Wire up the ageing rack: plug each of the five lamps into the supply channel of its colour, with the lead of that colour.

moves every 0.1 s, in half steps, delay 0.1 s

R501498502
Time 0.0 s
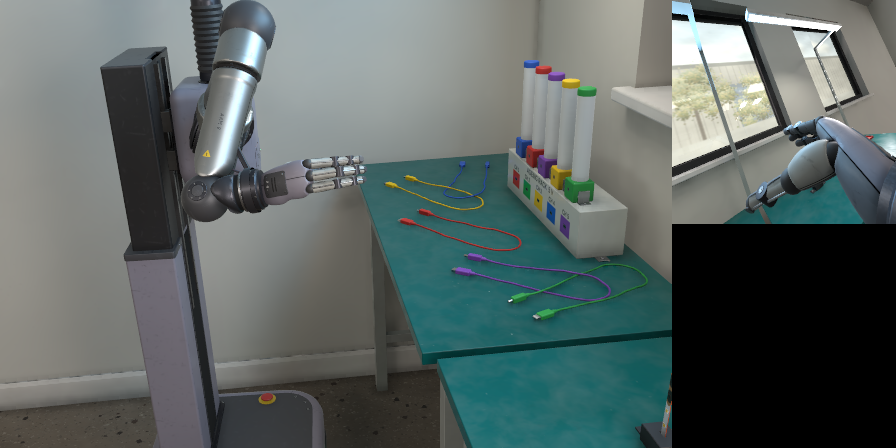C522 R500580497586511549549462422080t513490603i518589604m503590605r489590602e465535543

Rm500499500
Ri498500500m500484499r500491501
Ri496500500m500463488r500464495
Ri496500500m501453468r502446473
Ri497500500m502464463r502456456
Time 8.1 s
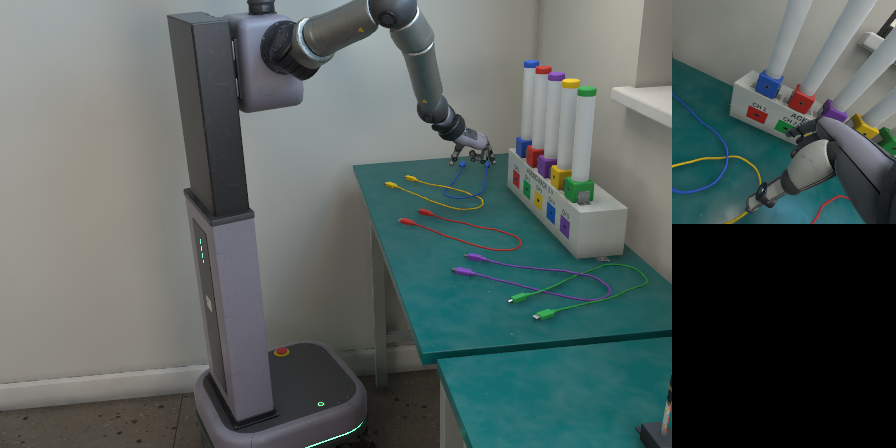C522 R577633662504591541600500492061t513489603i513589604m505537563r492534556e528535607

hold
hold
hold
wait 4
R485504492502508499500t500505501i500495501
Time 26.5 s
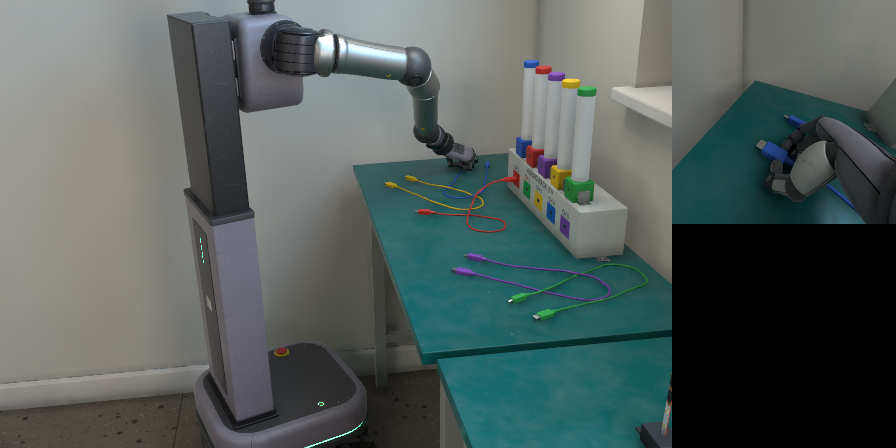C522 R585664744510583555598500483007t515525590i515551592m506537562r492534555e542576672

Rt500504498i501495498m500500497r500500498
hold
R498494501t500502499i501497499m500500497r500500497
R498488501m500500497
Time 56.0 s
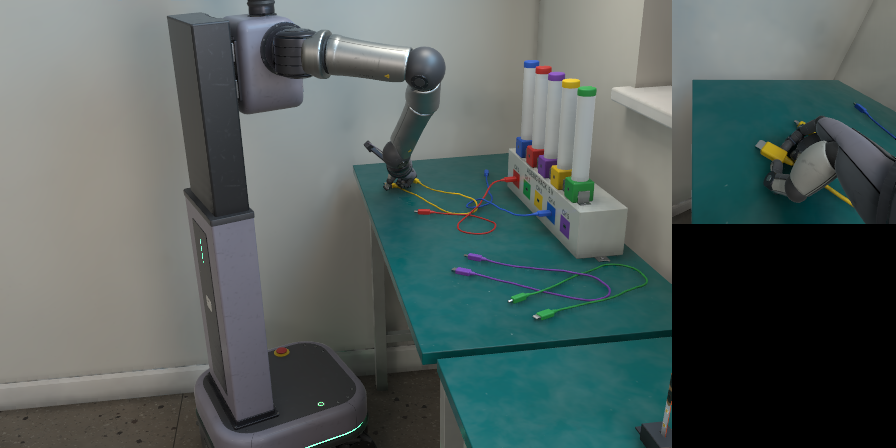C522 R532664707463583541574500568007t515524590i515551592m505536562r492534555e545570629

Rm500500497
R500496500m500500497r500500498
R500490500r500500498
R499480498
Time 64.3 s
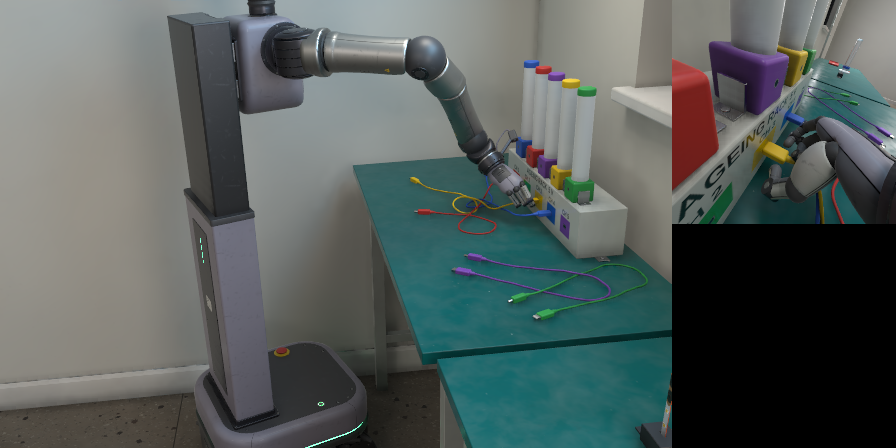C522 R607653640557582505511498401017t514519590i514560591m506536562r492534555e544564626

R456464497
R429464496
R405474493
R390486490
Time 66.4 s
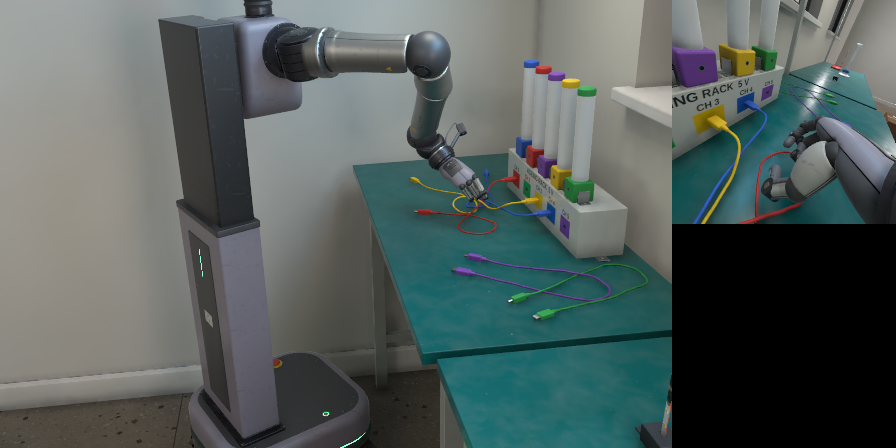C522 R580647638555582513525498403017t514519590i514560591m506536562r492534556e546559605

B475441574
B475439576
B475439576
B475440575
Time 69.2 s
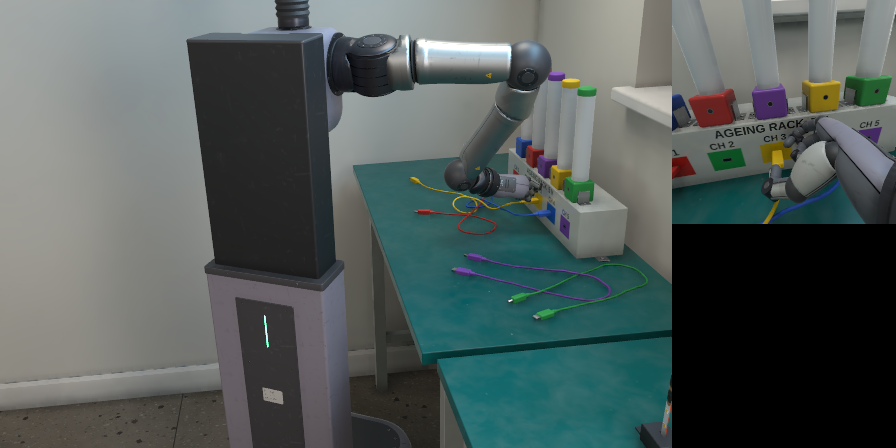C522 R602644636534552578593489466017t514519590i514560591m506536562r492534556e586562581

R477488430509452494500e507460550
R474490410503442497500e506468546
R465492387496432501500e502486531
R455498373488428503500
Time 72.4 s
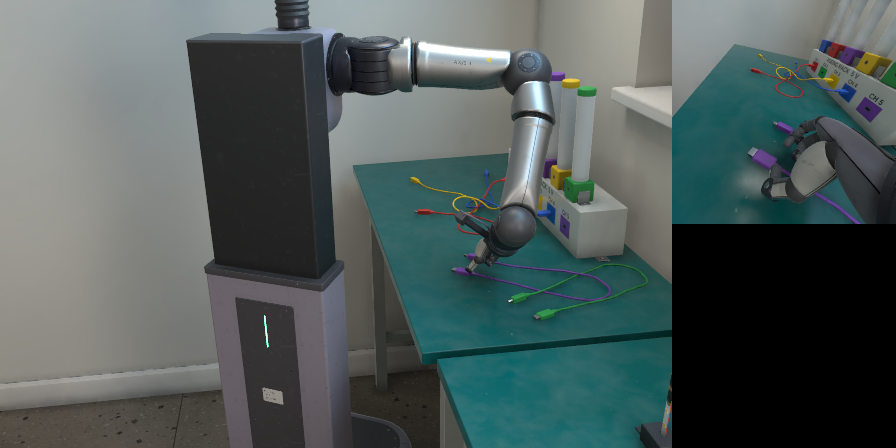C522 R561659571451583526547500588017t514519590i514560591m506536562r492534556e586566581

R487532506
hold
hold
R499502502
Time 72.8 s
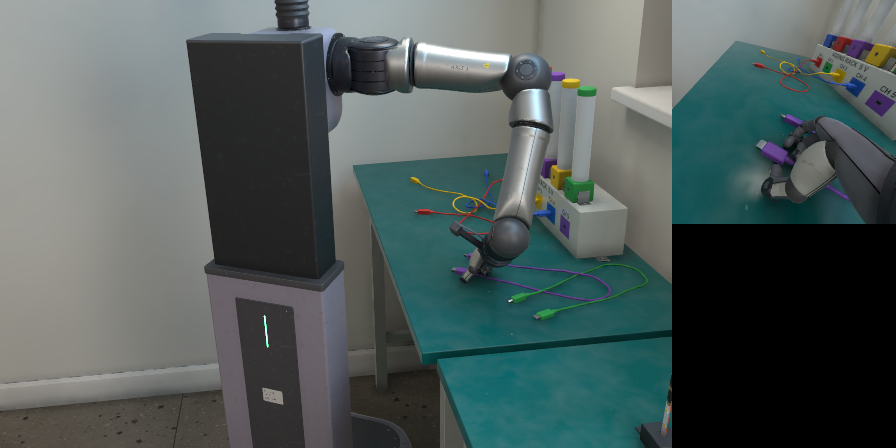C522 R559664572451583527547499588016t514519590i514560591m506536562r492534556e585567575

Rt500504500i500496500
Ri500495500
hold
Rt500503501i500496501
Ri501496501
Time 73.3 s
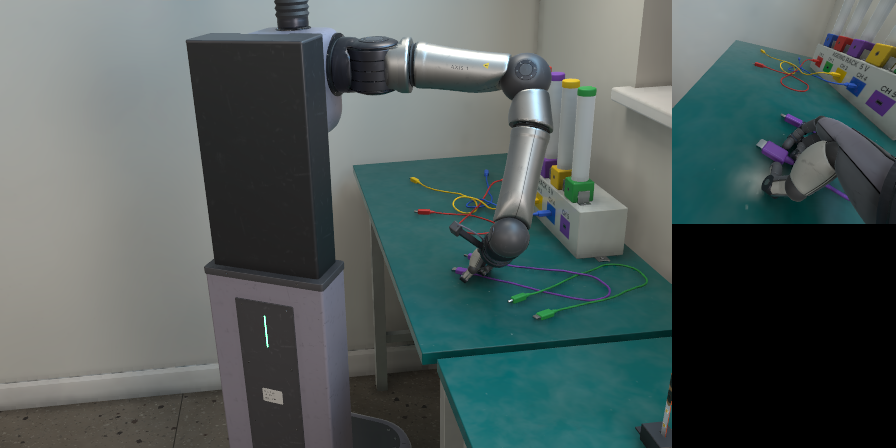C522 R559664572451583526547500588011t515522590i514555591m506536562r492534556e585567575

Rt500503500i501495500
Rt500503500i501495500
Rt499504500i500495500
Rt499500500i500499500
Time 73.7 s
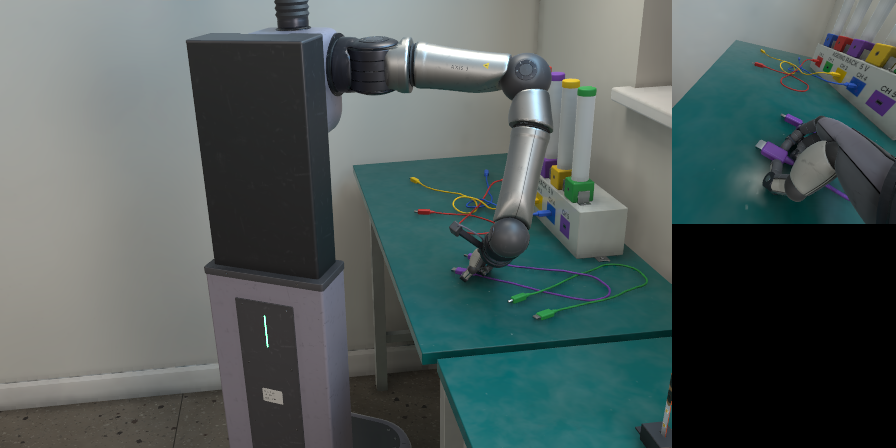C522 R559664572451583526547500588007t515524591i515551592m506536562r492534556e585567575

Rt499503499i500497499m500500499r500500499
Rt500506498i501494497m500500497r500500497
Rt500507498i501493497
Rm500500497
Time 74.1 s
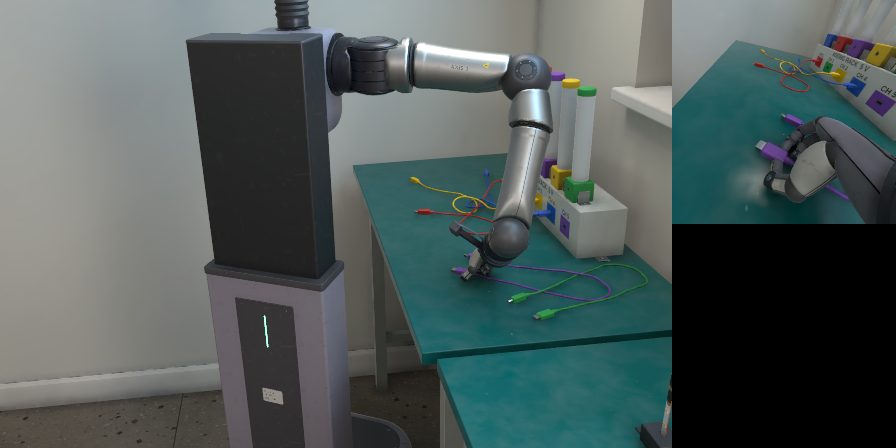C522 R559664572451583526547500588006t515525590i515550591m506536560r492534554e585567575

R498496501m500500497r500500498
R498490501r500500498
R500480500
R502470499t500504498i501495498m500500497r500500498
R504468499t500503499i501497499r500500498
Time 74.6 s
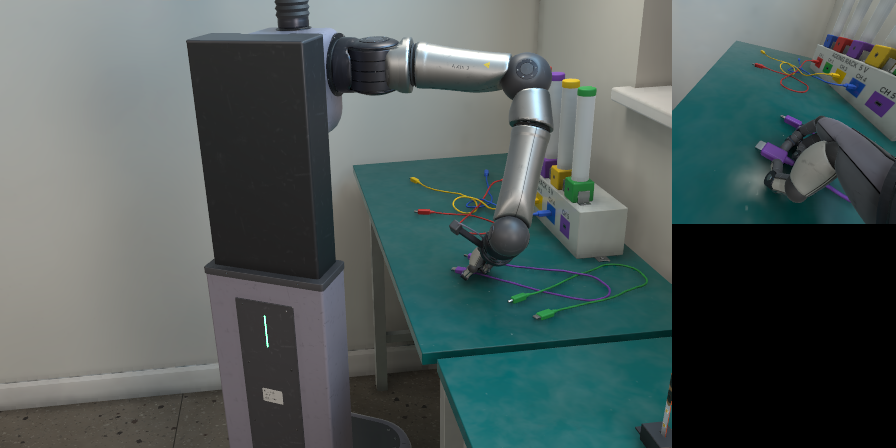C522 R559663572451583526547500588006t515525591i515550592m506536557r492534551e585567576

R504470499m500501499r500501498
hold
R501490502i500496498r500501500
hold
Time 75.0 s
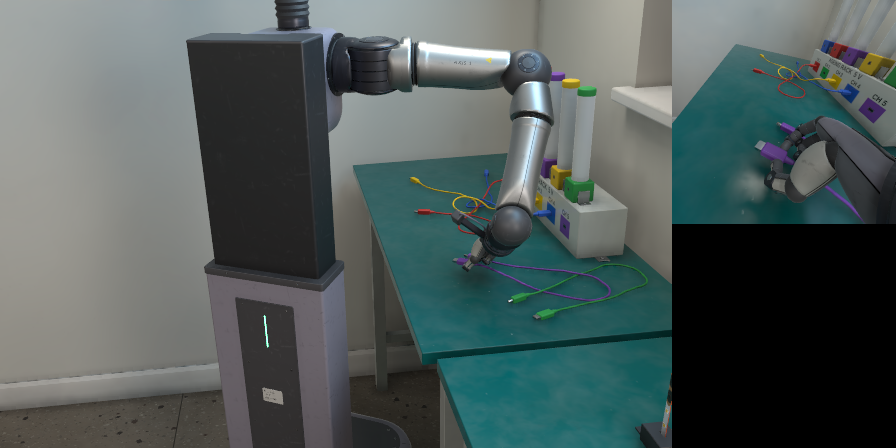C522 R560658571451583526547500588006t515525591i516551592m506537555r492535549e586566582

hold
hold
R503494503500512500500
R508488506500526500500
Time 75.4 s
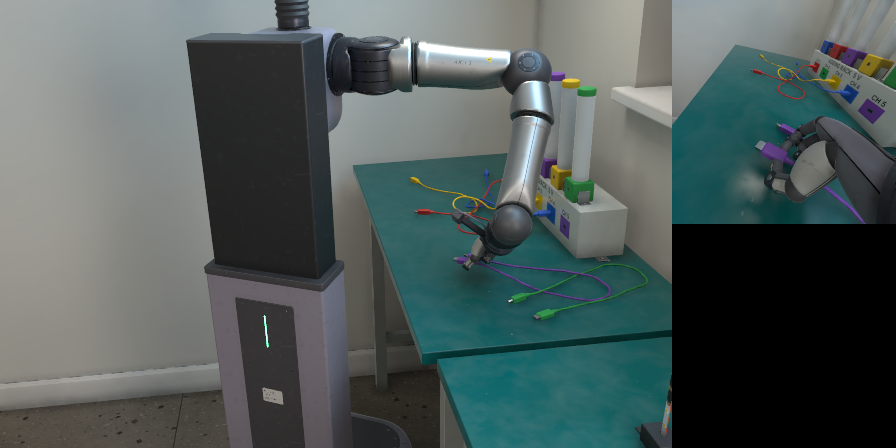C522 R560657572451583527548500588006t515525591i515550592m506537555r492535549e586566582

R515482510500546500500
R521478515500560500500
R526478520500570500500
R529478521499574498500
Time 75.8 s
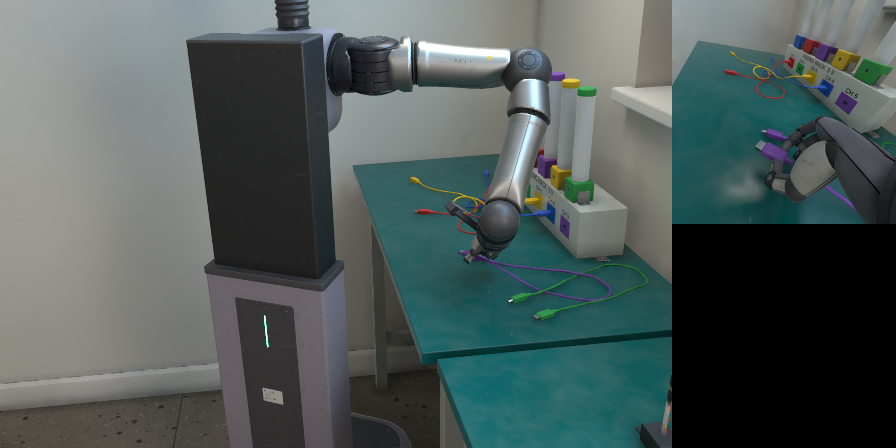C522 R563655574460583539569500572006t515525591i515550592m506537555r492535549e586565582

R531482523499576498500
R531484523499576498500
R532488525499576498500
R534492526499576498500e503482505
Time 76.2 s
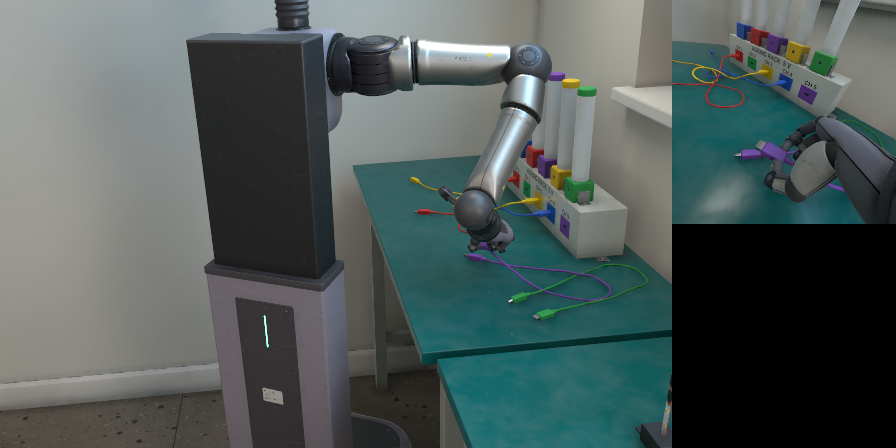C522 R569652578481583552594499535006t515525591i515550592m506537555r492535549e587564583

R534496528499576498500
R535498530499576498500
R535498530499576498500
R537498531498576499500
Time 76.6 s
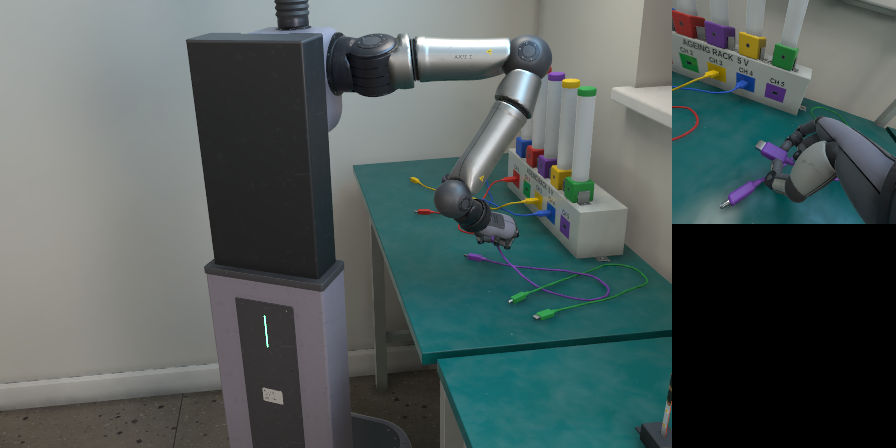C522 R577651583507583555600498490006t515525591i515550592m506537555r492535549e587560585

R537500531498576499500
R538502533498576501500
R537502531498576501500
R538502533498576501500
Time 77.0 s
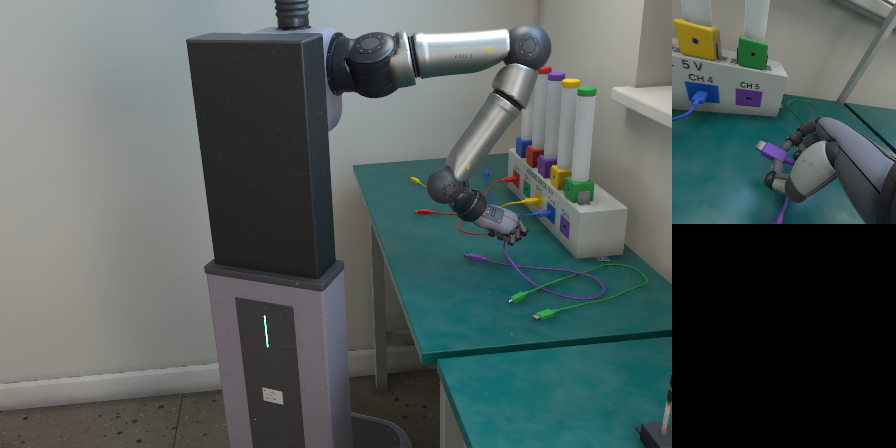C522 R585652588532584544582498443006t515525591i515550592m506537555r492535549e587554588

R540502533498576499500
R539504535498576499500
R538504533498578501500
R539504535499576502500e496522462
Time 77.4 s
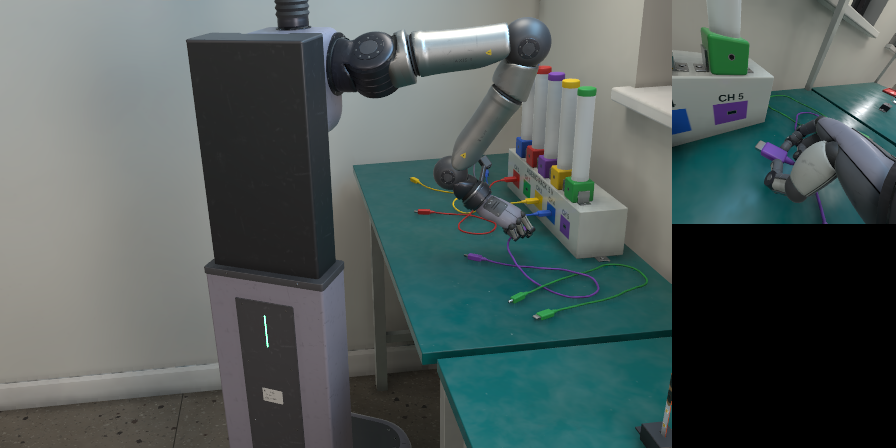C522 R593653594549584525549497413006t515525591i515550592m506537555r492535549e587553585

R547504535499572502500e495536452
R554504531499564502500
R556502522499546502500
R549502512m500500501
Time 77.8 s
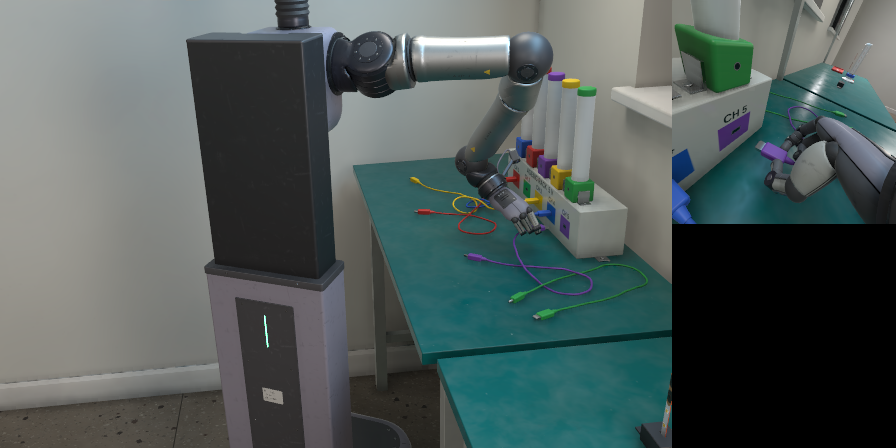C522 R601653598553585506516497401006t515525591i515550592m506537555r492535549e586558579

R533502506500510500500t500502499
R515500502
hold
hold
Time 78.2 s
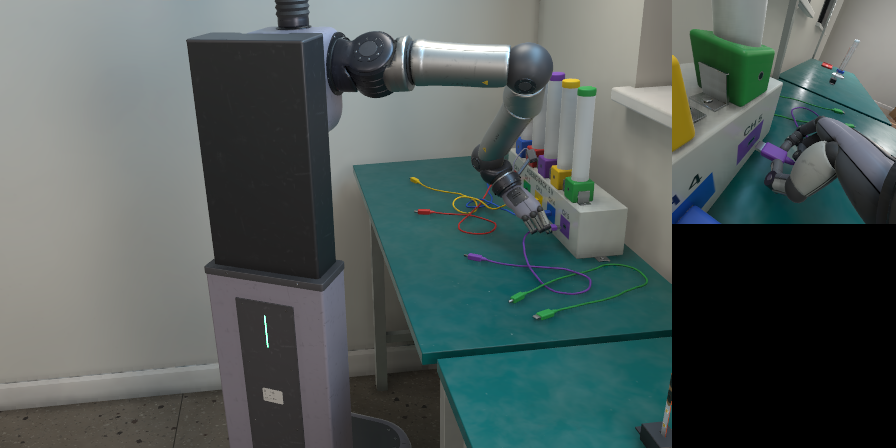C522 R606654599553585502509497400006t515525591i515550592m506537556r492535549e585562576

hold
R506498498498502499500e508488521
R506500500495504497500e513478548
R507500504e513476555
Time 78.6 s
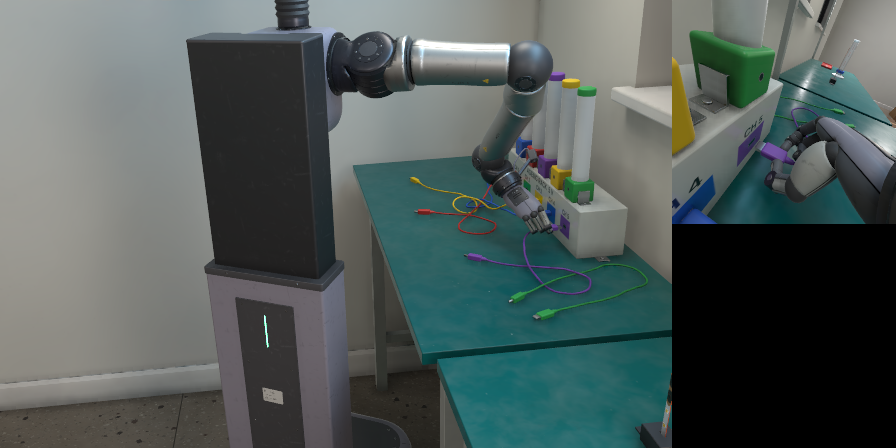C522 R607654599553585501508496400006t515525591i515550592m506537556r492535549e585562577

R506500507e508484544
R507500504498502501500e504490524
R509498502
R509498502
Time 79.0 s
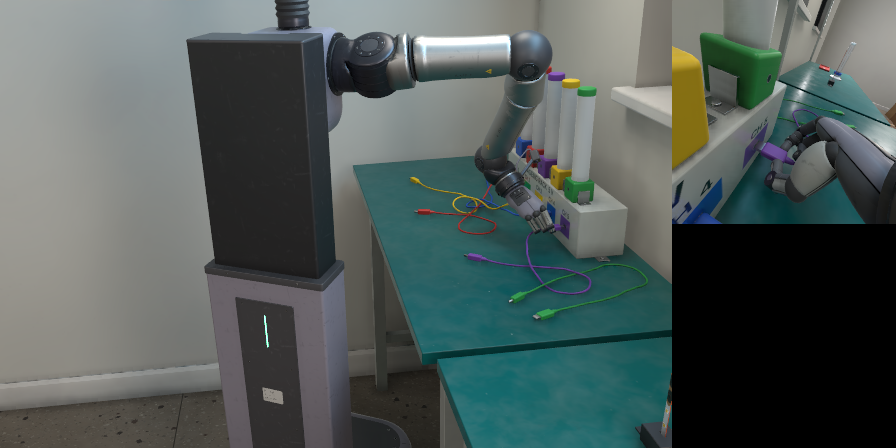C522 R609654599554584499506494400006t515525590i515550592m506537556r492535549e587558585

hold
hold
Rt501503499i501495497m500500499
Rt501504499i501494497r500500499
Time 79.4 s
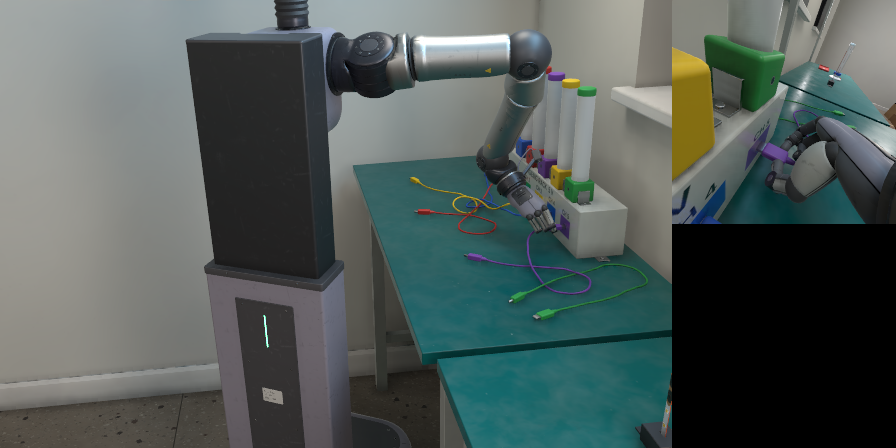C522 R609654599554584498506494400006t514525590i515551592m506537556r492535549e587558585

Rm500500498
R502498501t502505498i502493496r500501498
Rt502506498m500501498
hold
hold
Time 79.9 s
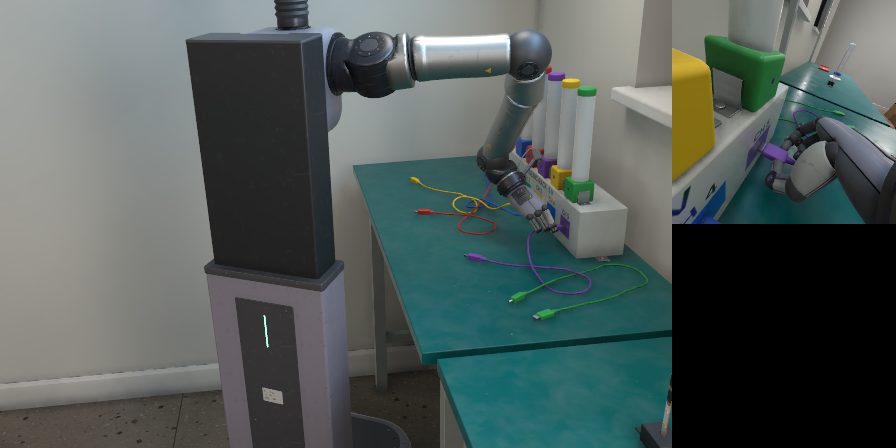C522 R609654599554584498506494400006t514525590i516550592m506537554r492536548e587558585

R502500501
Rt502513494i501487492m500499501r500500501
R503500503500498500500t504521488i504480485
R505500503t504526484i503476480
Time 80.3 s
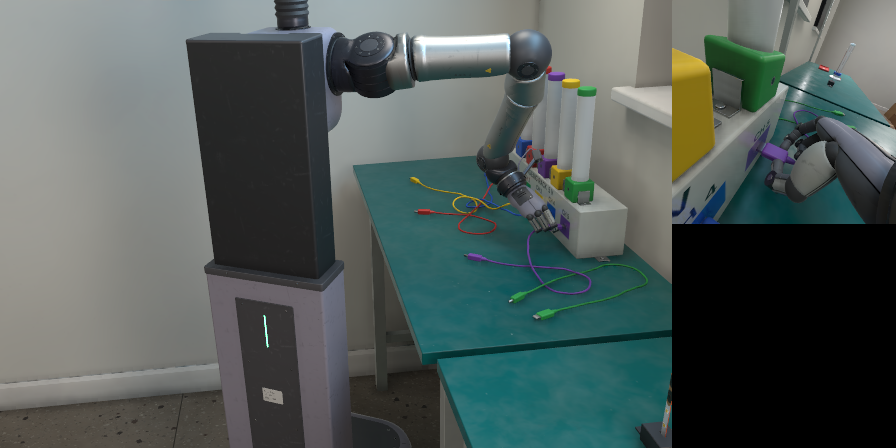C522 R609654599554584498506494400005t515526590i519550592m506538554r492536548e587558585

R508502506500496500500m500500499r500500499
R512502505500494500500t505526483i505475480
R516500506
R521500507500494500500
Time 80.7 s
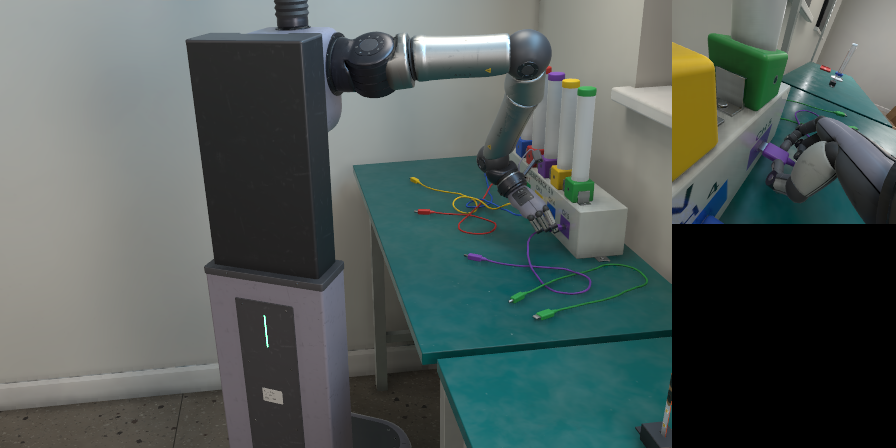C522 R610654599553585500508494401005t514526591i515551592m506537553r492536547e587558585

R523498508
R523498508
R519496507
R516496506501498498500
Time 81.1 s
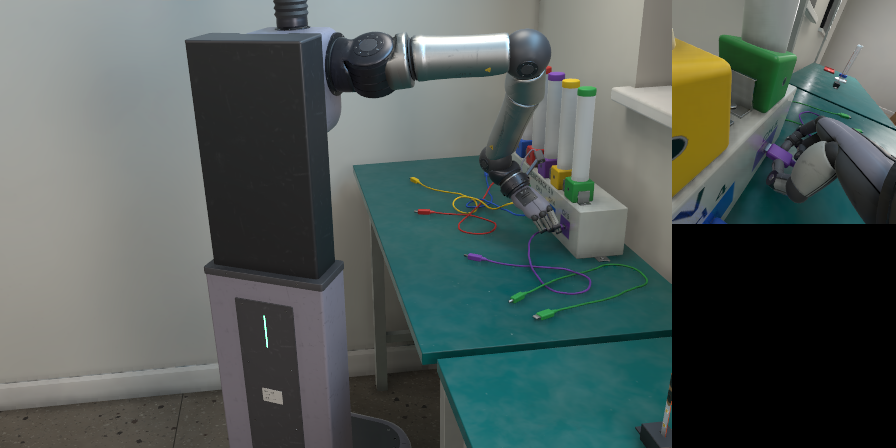C522 R611654600553585500510494401005t513526591i515551592m506537553r492536547e587558585

hold
hold
hold
hold
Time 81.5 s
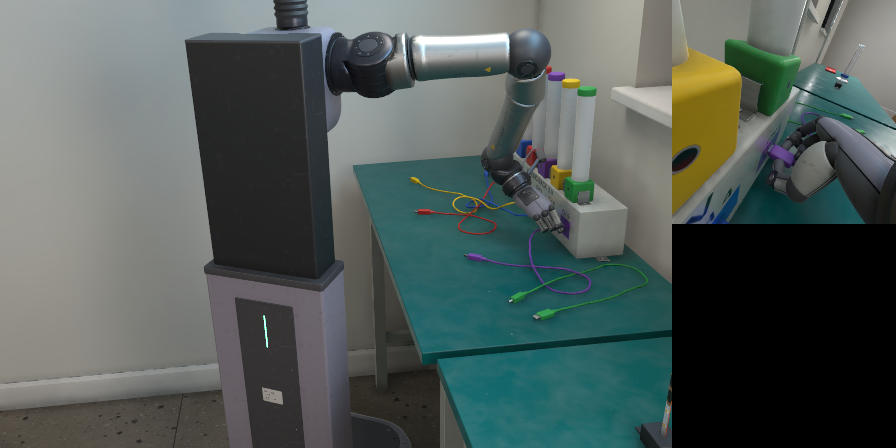C522 R613654600554584501511495401005t513527590i515551592m506537553r492536547e587557585

hold
R501498504t503514492i503485491
R496500501t500500499i500499500
R492500500t500498500i500501500
R489500499t499497500i499503500
